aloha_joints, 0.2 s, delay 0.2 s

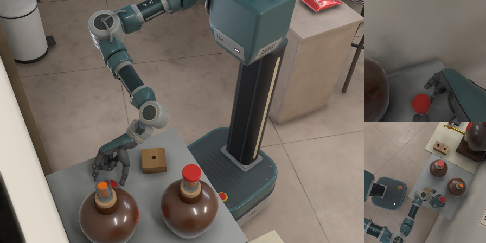R joints 80 14 -103 96 -156 83 -22, 616 93 31, 50 45 -74, 66 -75 -1, 38, tips 15 11 125, 15 83 126, 7 44 74, -10 41 65, -22 39 59. Torso joints 592. Base. Camera 918 738 1059, -44 -50 -75, -77 64 3
[1.390, 0.243, -1.790, 1.669, -2.720, 1.445, -0.381, 0.39, 0.015, 0.011, 0.125, 0.015, 0.083, 0.126, 0.007, 0.044, 0.074, -0.010, 0.041, 0.065, -0.022, 0.039, 0.059, 0.592, 0.000, 0.000, 0.000]

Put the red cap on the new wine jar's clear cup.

[1.388, 0.237, -1.797, 1.653, -2.719, 1.432, -0.379, 0.40, 0.015, 0.011, 0.125, 0.015, 0.084, 0.126, 0.007, 0.044, 0.074, -0.010, 0.041, 0.065, -0.022, 0.039, 0.059, 0.592, 0.000, 0.000, 0.000]
